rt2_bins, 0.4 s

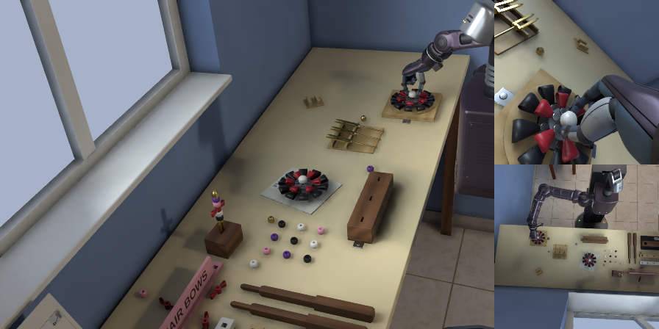R 338 -578 56, 2 0 -100, 100 -9 2, 13, tips 13 20 105, 13 53 106, 5 37 58, -8 35 51, -18 33 47. Base. Camera -8 1183 1021, 40 -73 -55, -91 -40 -13

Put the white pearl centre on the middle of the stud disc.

0 128 128 127 128 128 128 221 127 124 129 128 130 129 128 128 128 128 128 128 128 128 128 128 128 128
